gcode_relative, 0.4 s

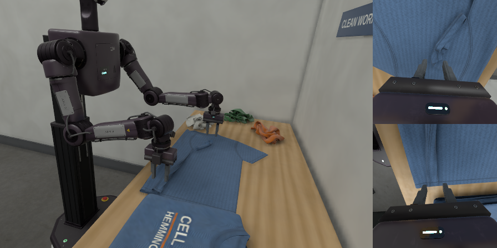R 504 -253 873, 0 0 -100, 100 0 0, 40. L 616 248 873, 0 0 -100, -100 0 0, 40. Base. Camera 768 -939 1372, -23 91 -36, 96 27 7

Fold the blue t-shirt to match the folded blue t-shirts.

T1 G91 G1 X0.1 Y-0.2 Z7.6
T2 G91 G1 X0.1 Y-0.8 Z7.1
